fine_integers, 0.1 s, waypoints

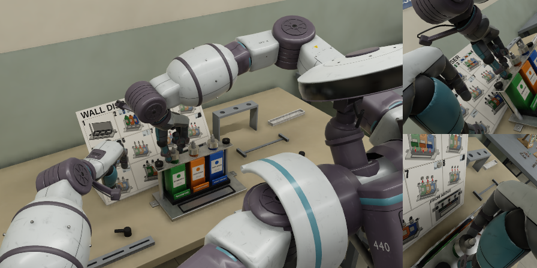R 608 203 968, 0 -1 -100, 45 -89 0, 18, tips 20 31 154, 23 83 155, 9 56 79. L 511 392 1012, 40 -30 -87, -69 53 -50, 27, tips 22 -25 153, 22 -91 155, 8 -54 92. Base. Camera -383 575 1671, 77 -36 -52, -43 -90 -2
60806,20271,96823,30488,7330,-57,1811,2015,3099,15355,2276,8321,15529,873,5580,7946,51087,39209,101190,-12477,25386,-6703,2651,2184,-2536,15349,2196,-9071,15475,836,-5383,9237,0,0,0

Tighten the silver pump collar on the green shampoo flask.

60841,20038,96870,28240,13666,16,2338,2068,2749,15355,2276,8724,15480,870,5584,7916,51095,39122,101219,-12462,25490,-6747,2632,2222,-2527,15349,2186,-9037,15469,813,-5416,9148,-3,1,-1
